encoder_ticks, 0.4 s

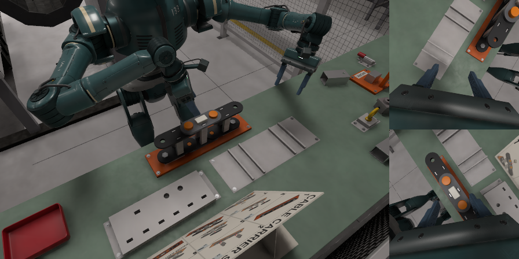R joints 87 35 -73 120 -91 83 17, 388 -29 214, 14 36 -92, 93 -37 0, 70. L joints 57 64 -39 100 -86 96 -39, 466 313 188, 13 -36 -92, -94 -34 0, 72. Torso joints 409. Base. Camera 861 -312 746, -55 33 -77, 52 85 -1
3043,2447,1220,3414,1018,2990,2242,70,2698,2771,1610,3186,1071,3135,1609,72,409,0,0,2048

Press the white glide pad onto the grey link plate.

3092,2455,1216,3463,992,3021,2470,70,2701,2770,1610,3185,1071,3138,1610,72,407,0,0,2048
